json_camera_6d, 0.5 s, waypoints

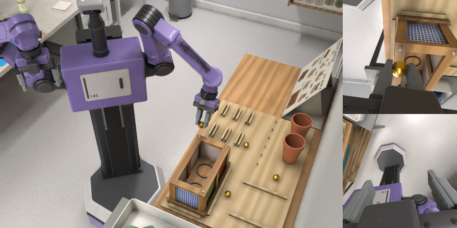R -421 -98 1296, 2 70 72, -98 16 -13, 94. L 128 38 1668, -16 87 48, 84 37 -39, 26. Base. Camera 1454, -1 -70 -72
{"right": {"position": [-0.421, -0.098, 1.296], "rotation": [0.206, 0.698, -0.685, -0.978, 0.159, -0.133], "gripper": 0.094}, "left": {"position": [0.128, 0.038, 1.668], "rotation": [0.512, -0.339, 0.789, 0.844, 0.370, -0.389], "gripper": 0.026}, "base": [0.000, 0.000, 0.000]}

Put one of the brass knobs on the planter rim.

{"right": {"position": [-0.420, -0.098, 1.296], "rotation": [0.207, 0.698, -0.686, -0.978, 0.159, -0.133], "gripper": 0.094}, "left": {"position": [0.121, 0.072, 1.691], "rotation": [0.521, -0.333, 0.786, 0.836, 0.384, -0.392], "gripper": 0.000}, "base": [0.000, 0.000, -0.001]}
